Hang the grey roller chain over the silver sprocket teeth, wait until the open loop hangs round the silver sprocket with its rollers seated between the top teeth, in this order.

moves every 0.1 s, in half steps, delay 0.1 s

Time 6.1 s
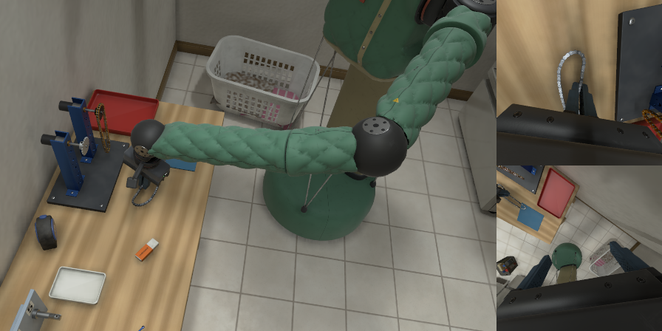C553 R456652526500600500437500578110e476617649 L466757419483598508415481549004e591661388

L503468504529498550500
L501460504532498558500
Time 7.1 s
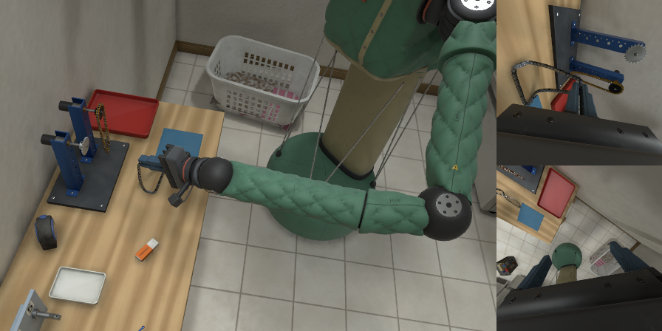C553 R456652526500600500437500578110e476617650 L465731421411528536474404511004e635692373

L488410502520474545500e498540514
L482406499514472536500e469468497
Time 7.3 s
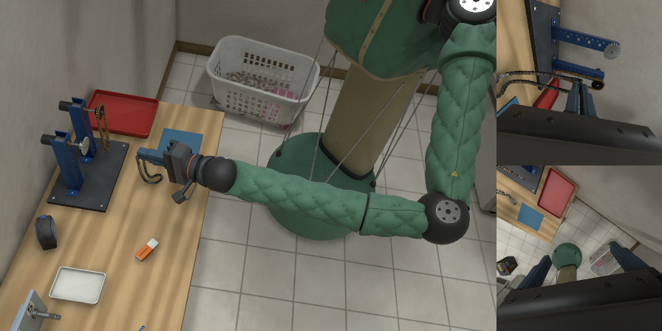C553 R456652526500600500437500578110e476617650 L464723421405510530490400502004e638699374

L478416500510470525500
L473424496507468515500e438414494
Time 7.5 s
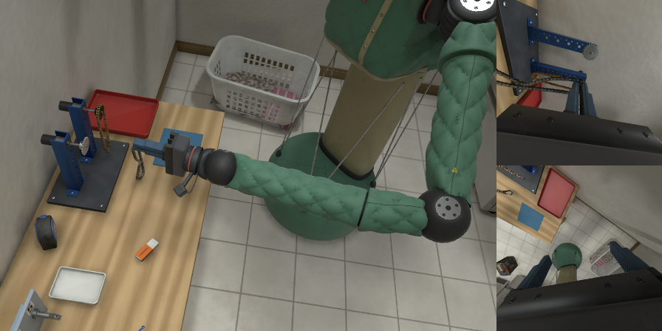C553 R456652526500600500437500578110e476617650 L462714420402497521502400497004e636695373

L468426493503464508500e431404499
L461424486500460502500
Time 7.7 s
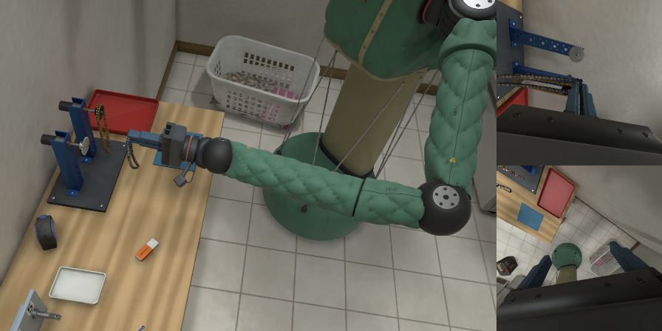C553 R456652526500600500437500578110e476617650 L458707420401492509507400496004e631686372

L459434485497460494500
L457444487496462490500
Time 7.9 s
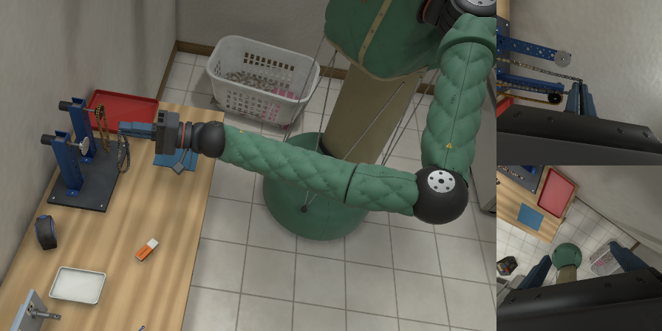C553 R456652526500600500437500578110e476617650 L454700419400492495508400497004e624675372

L460454490496468488500e414414531
L463462494498474490500e418412534
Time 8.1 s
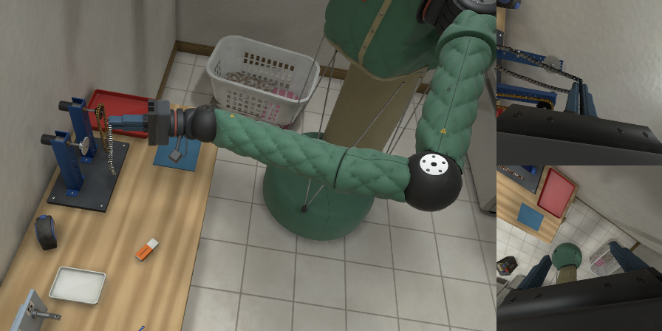C553 R456652526500600500437500578110e476617649 L449695417402496483504400499004e617666374

Re494500489 L469470495499482494500e431424534
L475478496499488496500e446454529
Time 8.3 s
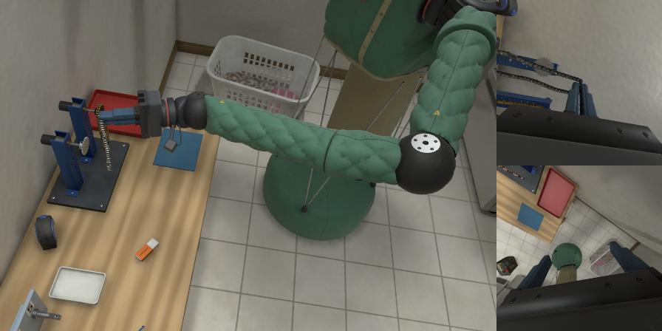C553 R455652526500600500437500578110e476616649 L445691417403499474501400500004e609657377

L482486499
L486490500
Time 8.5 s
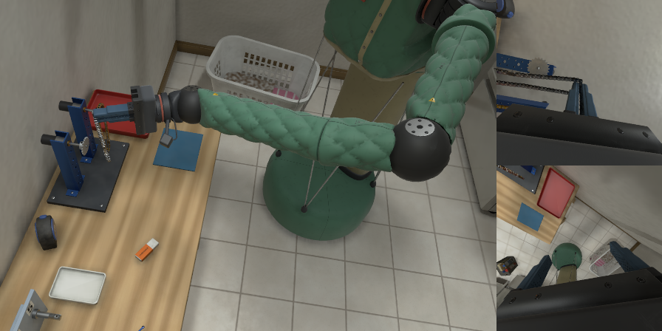C553 R456652526500600500437500578110e476617649 L442690416404500471500400501004e605650379

L492494499
L496496501
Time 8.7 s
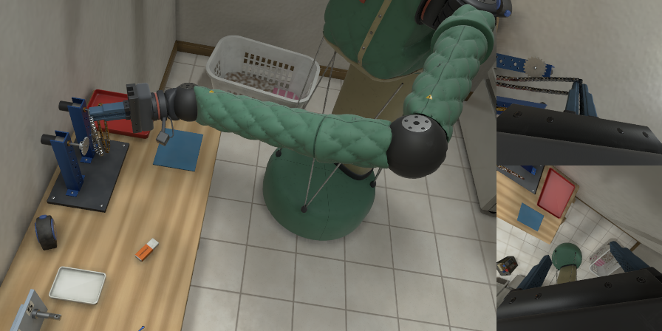C553 R456652526500600500437500578110e476617649 L441689416404500471500400500004e603649380

hold
hold
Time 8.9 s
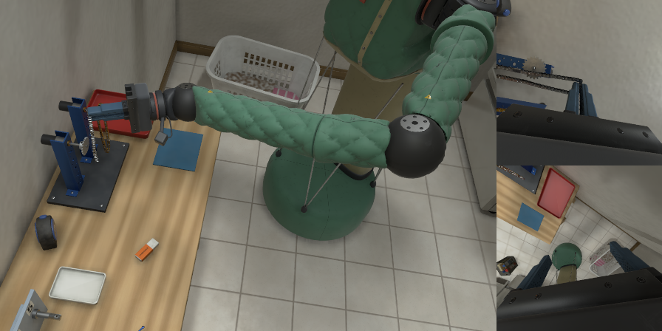C553 R456652526500600500437500578110e476617649 L440689416404500471500400500004e602649381

L502496502
hold
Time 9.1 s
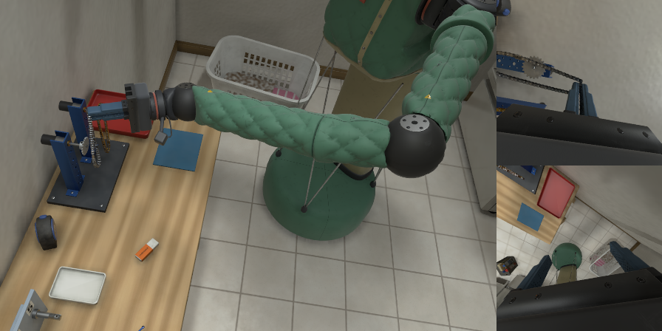C553 R456652526500600500437500578110e476617649 L440689417404500471500400500004e602649381

hold
hold
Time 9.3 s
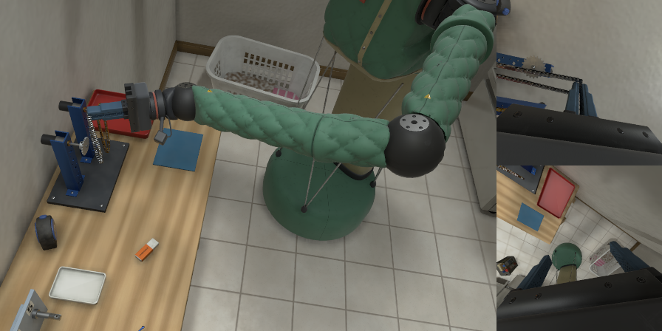C553 R456652526500600500437500578110e476617649 L440689417404500471500400500004e602649381

hold
hold
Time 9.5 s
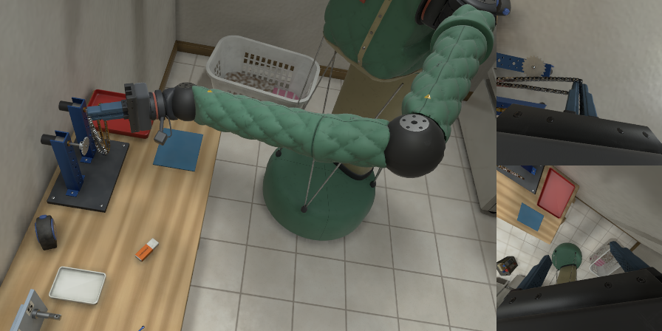C553 R456652526500600500437500578110e476617649 L440689417404500471500400500004e602649381

hold
hold
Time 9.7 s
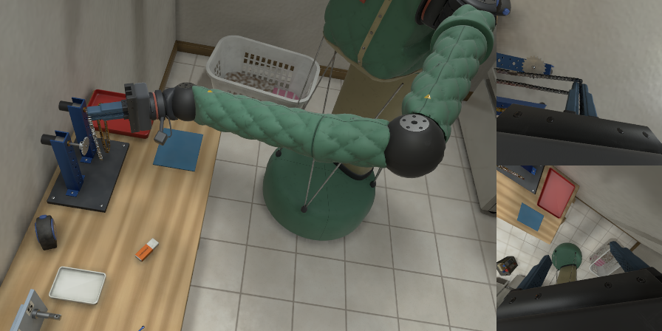C553 R456652526500600500437500578110e476617649 L440689417404500471500400500004e602649381

hold
hold
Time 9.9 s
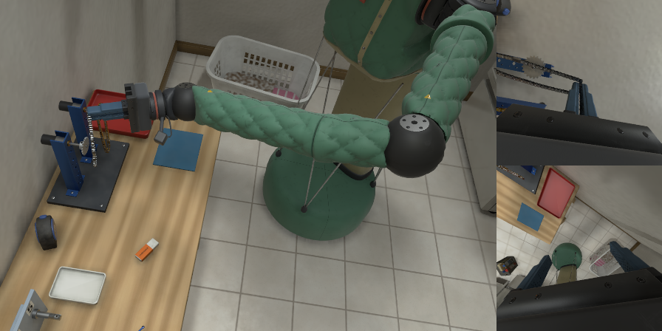C553 R456652526500600500437500578110e476617649 L440689417404500471500400500004e602649381

hold
hold
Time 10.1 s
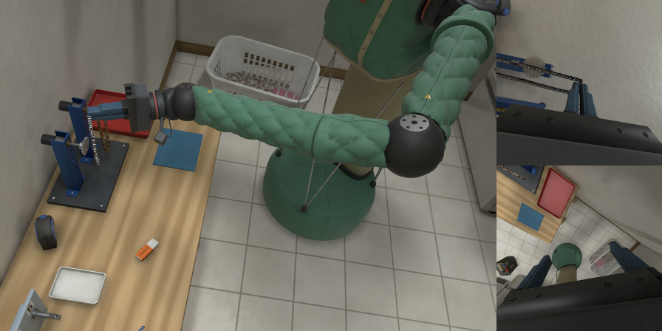C553 R456652526500600500437500578110e476617649 L440689417404500471500400500004e602649381

hold
hold
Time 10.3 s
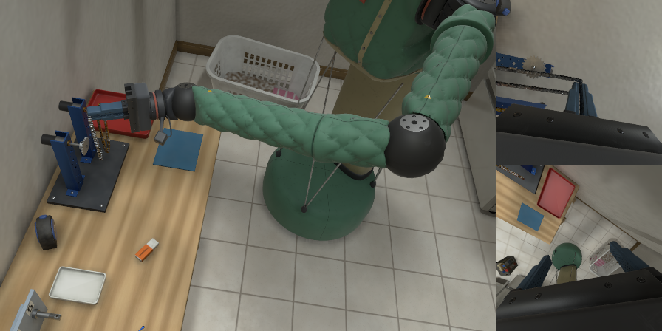C553 R456652526500600500437500578110e476617649 L440689417404500471500400500004e602649381

hold
hold
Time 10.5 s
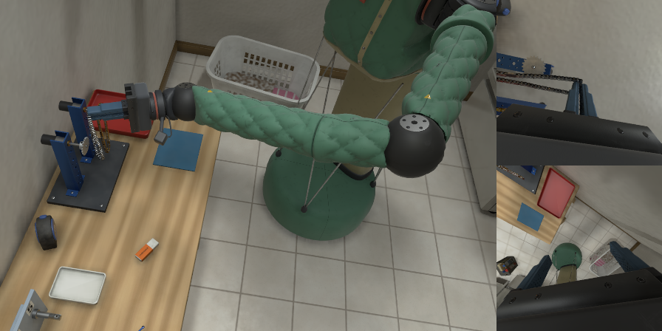C553 R456652526500600500437500578110e476617649 L440689417404500471500400500004e602649381

hold
hold
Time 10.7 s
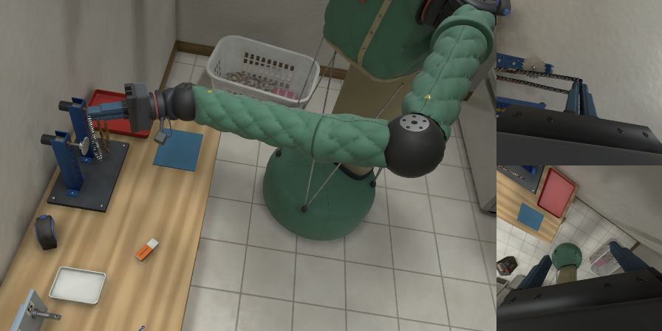C553 R456652526500600500437500578110e476617649 L440689417404500471500400500004e602649381

hold
hold
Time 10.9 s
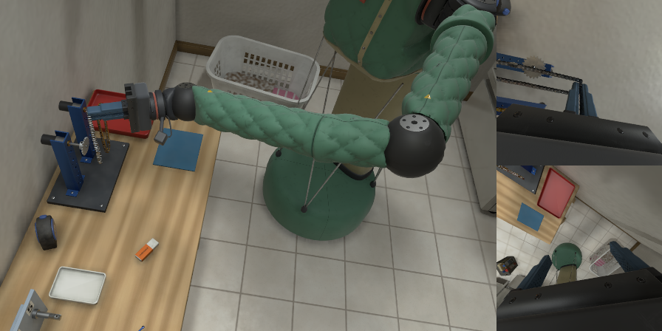C553 R456652526500600500437500578110e476617649 L440689417404500471500400500004e602649381

hold
hold
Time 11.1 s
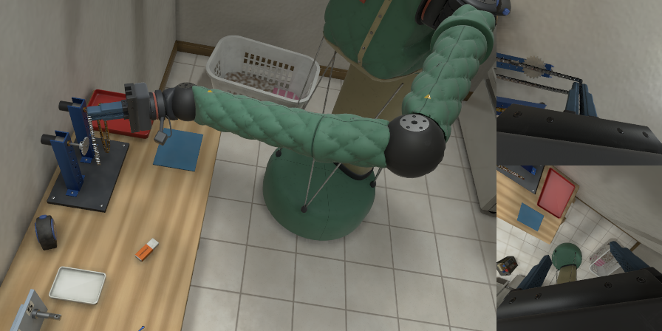C553 R456652526500600500437500578110e476617649 L440689417404500471500400500004e602649381

hold
hold
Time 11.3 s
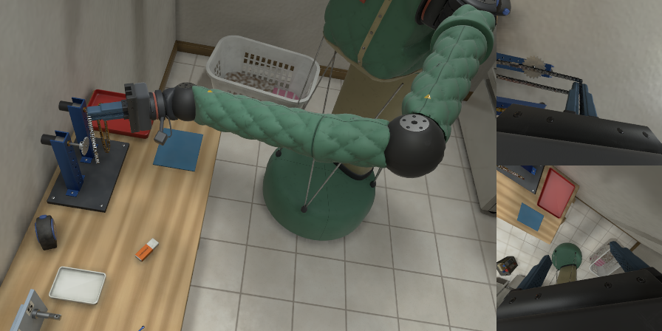C553 R456652526500600500437500578110e476617649 L440689417404500471500400500004e602649381

hold
hold
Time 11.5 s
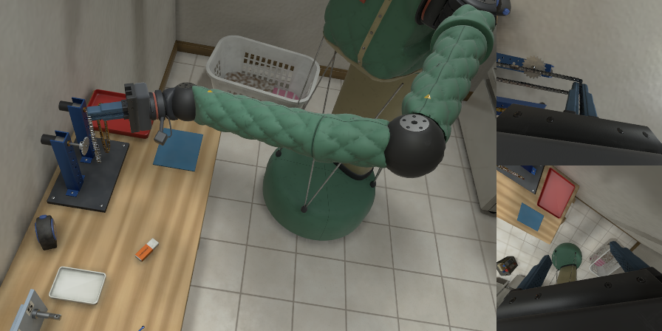C553 R456652526500600500437500578110e476617649 L440689417404500471500400500004e602649381

hold
hold
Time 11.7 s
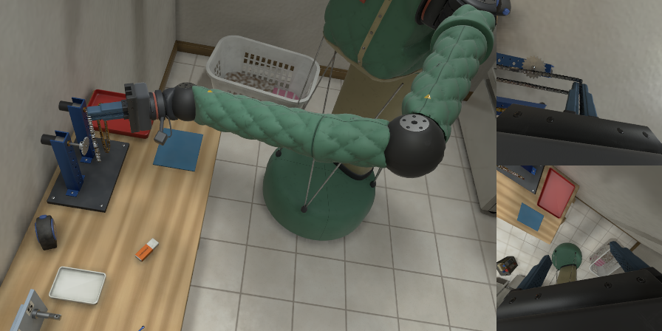C553 R456652526500600500437500578110e476617649 L440689417404500471500400500004e602649381

hold
hold
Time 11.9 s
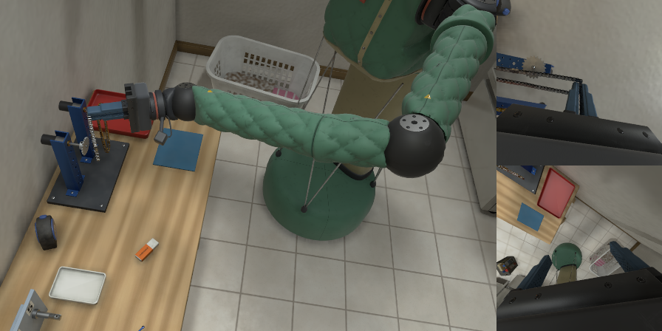C553 R456652526500600500437500578110e476617649 L440689417404500471500400500004e602649381

hold
hold
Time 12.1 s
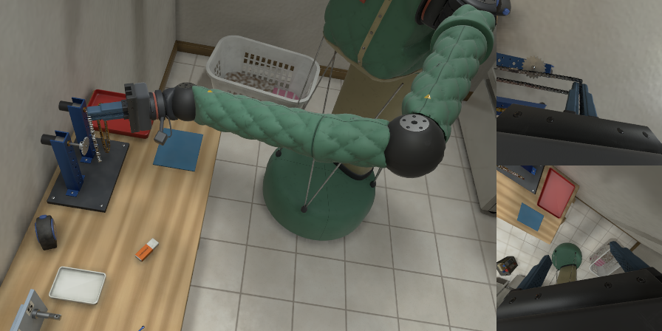C553 R456652526500600500437500578110e476617649 L440689417404500471500400500004e602649381

hold
hold
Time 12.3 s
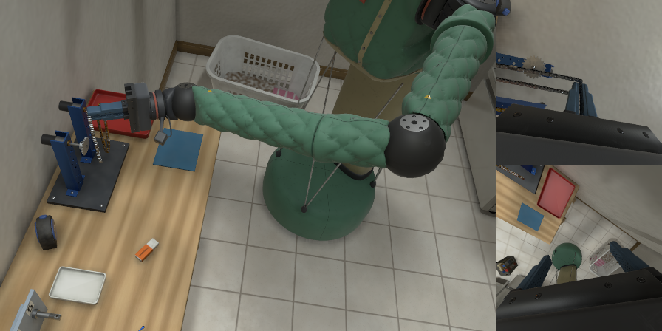C553 R456652526500600500437500578110e476617649 L440689417404500471500400500004e602649381

hold
hold
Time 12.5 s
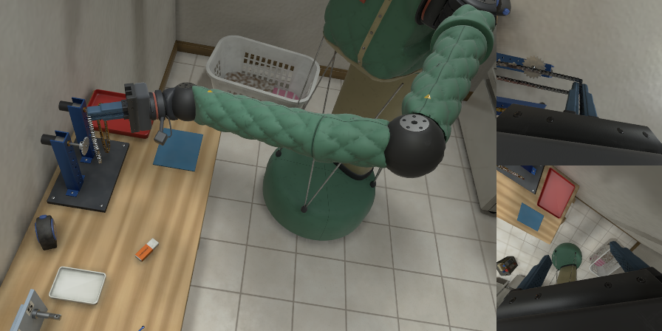C553 R456652526500600500437500578110e476617649 L440689417404500471500400500004e602649381

hold
hold
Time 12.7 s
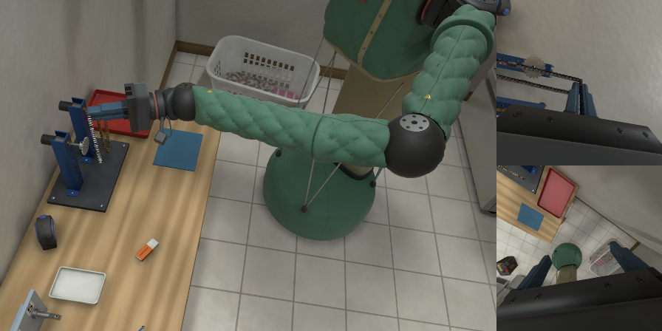C553 R456652526500600500437500578110e476617649 L440689417404500471500400500004e602649381

hold
hold
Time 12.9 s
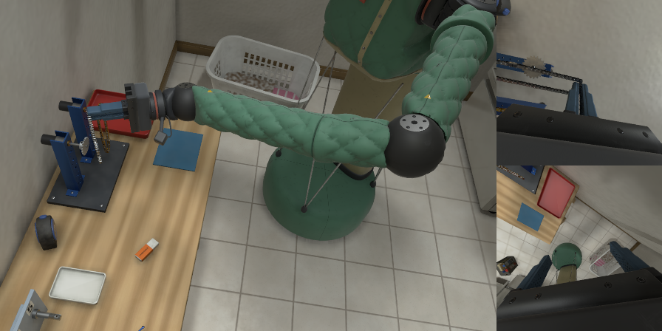C553 R456652526500600500437500578110e476617649 L440689417404500471500400500004e602649381

hold
hold
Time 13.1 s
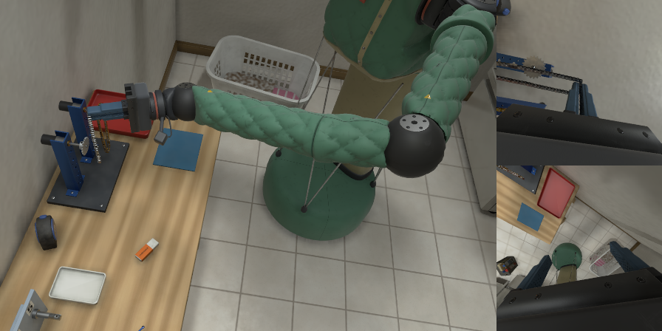C553 R456652526500600500437500578110e476617649 L440689417404500471500400500004e602649381

hold
hold
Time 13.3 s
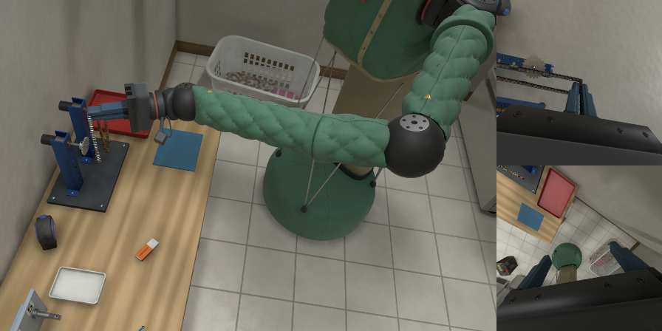C553 R456652526500600500437500578110e476617649 L440689417404500471500400500004e602649381

hold
hold
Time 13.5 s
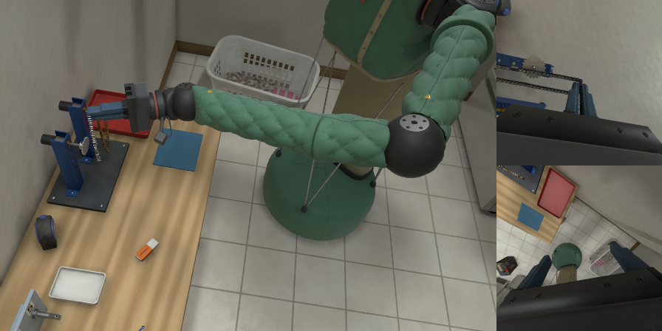C553 R456652526500600500437500578110e476617649 L440689417404500471500400500004e602649381

hold
hold
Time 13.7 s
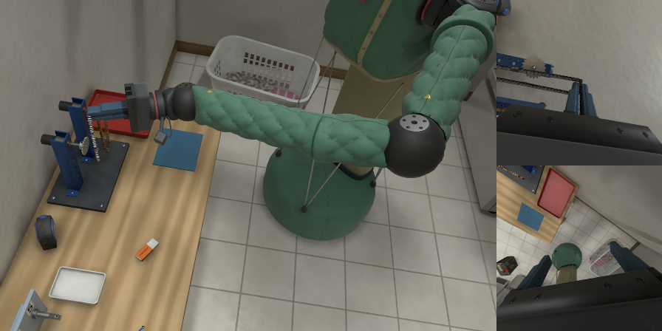C553 R456652526500600500437500578110e476617649 L440689417404500471500400500004e602649381

hold
hold
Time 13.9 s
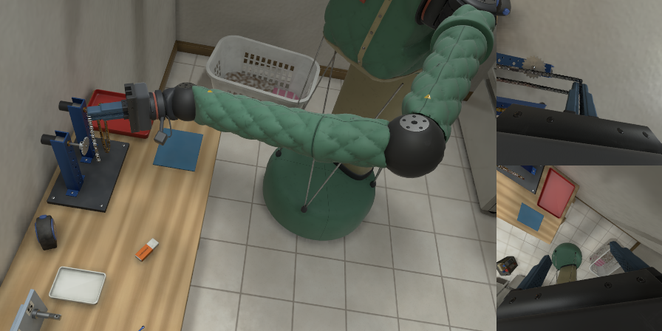C553 R456652526500600500437500578110e476617649 L440689417404500471500400500004e602649381

hold
hold
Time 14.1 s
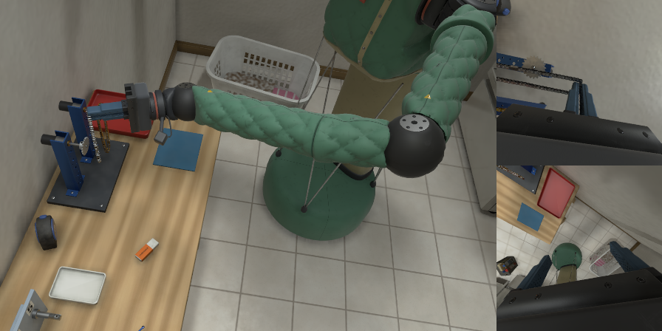C553 R456652526500600500437500578110e476617649 L440689417404500471500400500004e602649381

hold
hold
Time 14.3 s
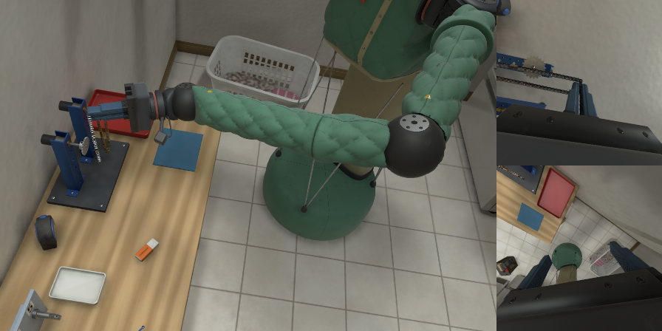C553 R456652526500600500437500578110e476617649 L440689417404500471500400500004e602649381

hold
hold
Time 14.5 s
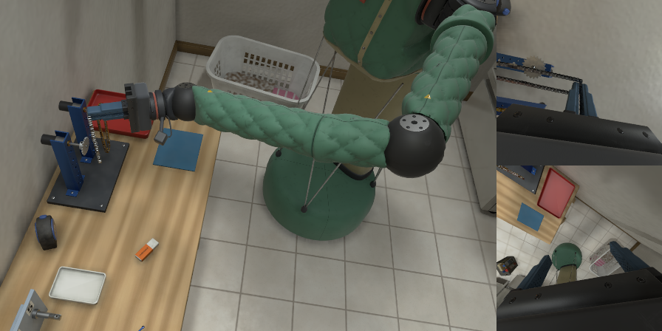C553 R456652526500600500437500578110e476617649 L440689417404500471500400500004e602649381

hold
hold
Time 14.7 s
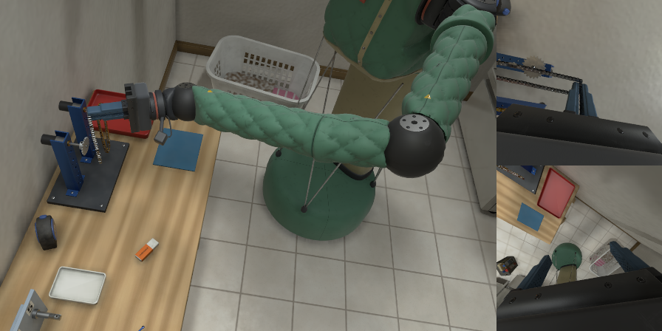C553 R456652526500600500437500578110e476617649 L440689417404500471500400500004e602649381

hold
hold
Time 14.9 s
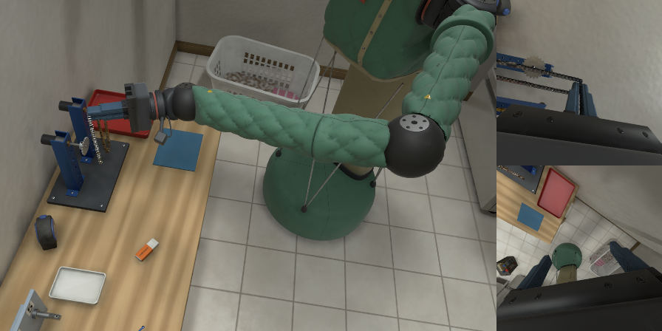C553 R456652526500600500437500578110e476617649 L440689417404500471500400500004e602649381

hold
hold
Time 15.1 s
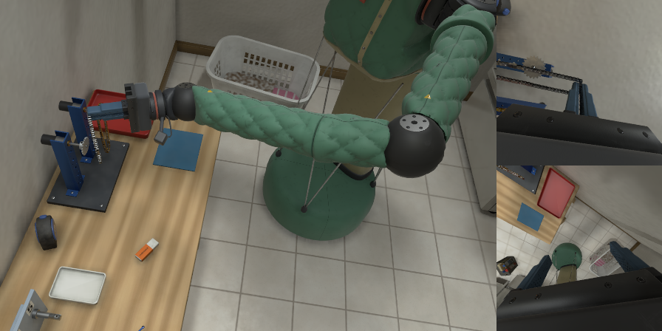C553 R456652526500600500437500578110e476617649 L440689417404500471500400500004e602649381

hold
hold
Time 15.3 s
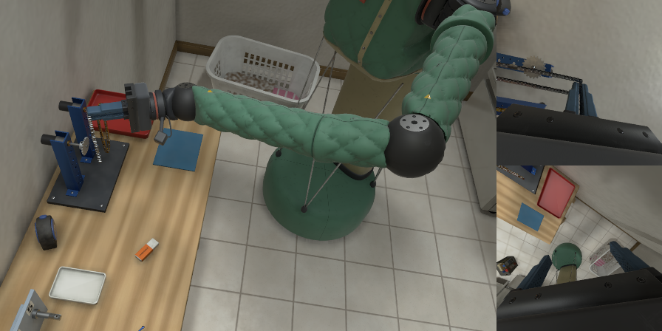C553 R456652526500600500437500578110e476617649 L440689417404500471500400500004e602649381

hold
hold
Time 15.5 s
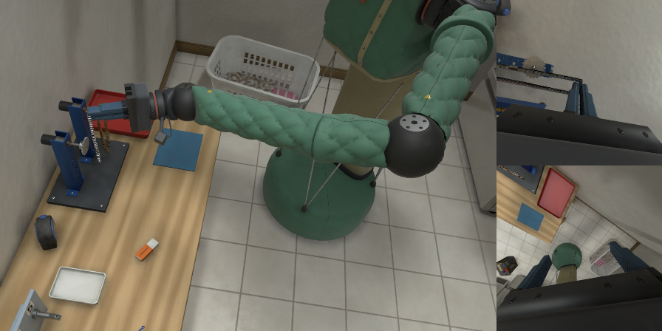C553 R456652526500600500437500578110e476617649 L440689417404500471500400500004e602649381

hold
hold
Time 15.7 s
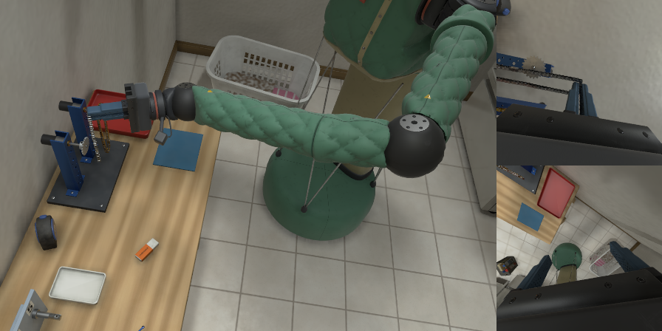C553 R456652526500600500437500578110e476617649 L440689417404500471500400500004e602649381

L502496498
L500498498
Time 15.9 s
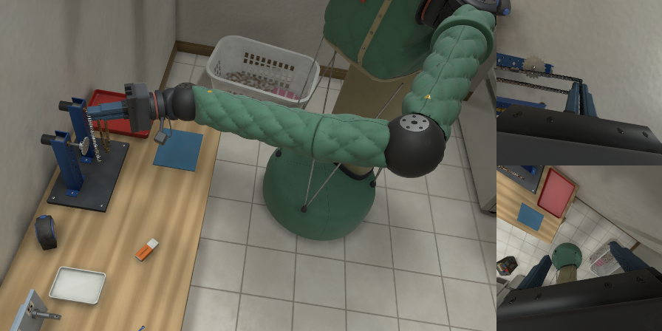C553 R456652526500600500437500578110e476617649 L440689417404500471500400500004e602649381

L498498498
L498498498500502502500
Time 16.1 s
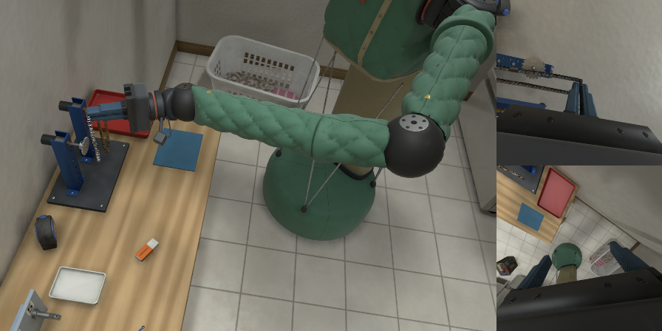C553 R456652526500600500437500578110e476617649 L439690416404500471500400500004e602649381

L499498496
L499498494500502500500
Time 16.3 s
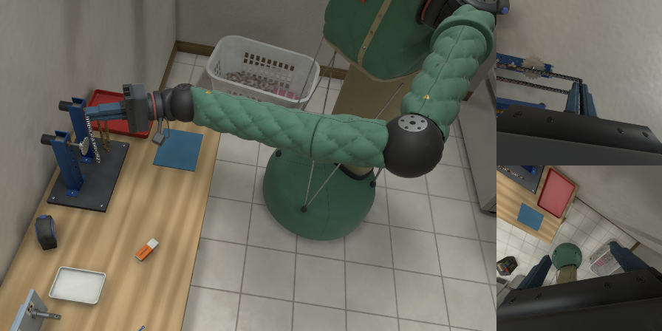C553 R456652526500600500437500578110e476617649 L439690416404500472500400500004e602650381

L499496496
L499496496
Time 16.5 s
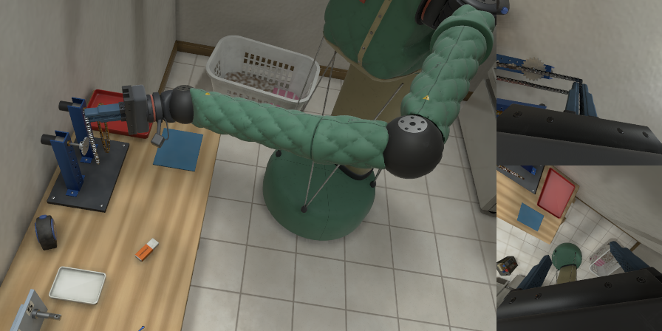C553 R456652526500600500437500578110e476617649 L438690416404500472500400500004e602650381

hold
L501496496
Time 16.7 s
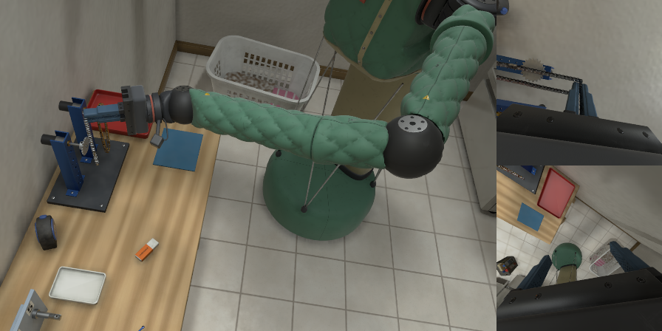C553 R456652526500600500437500578110e476617649 L438690415404500472500400500004e602650381

L501496496500502500500
L501496494500504500500
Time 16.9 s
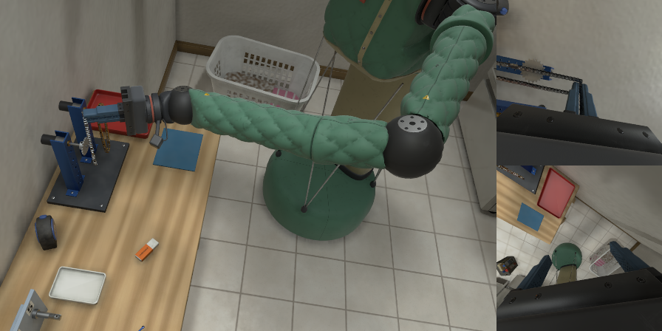C553 R456652526500600500437500578110e476617649 L438690415404500472500400500004e602650381

L503496491500506502500
L502496489500508502500
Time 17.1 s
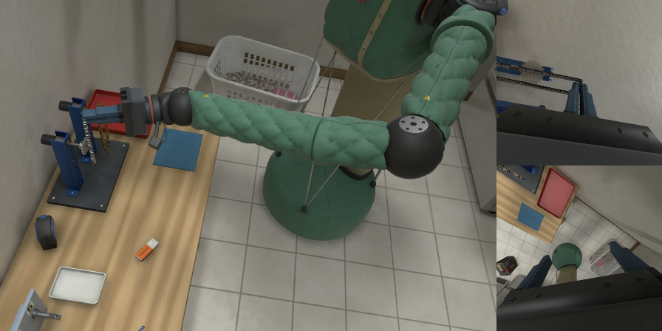C553 R456652526500600500437500578110e476617649 L438690414403500474500400500004e602650381

L500498488500512500500
L498496488500514500500
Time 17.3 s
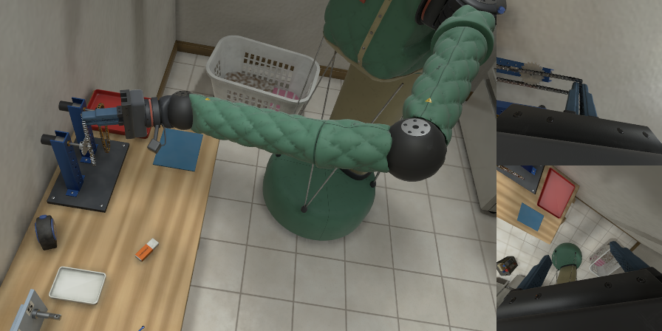C553 R456652526500600500437500578110e476617649 L437690413403500477500400500004e603651380

L500498486500516500500
L500498486500516500500
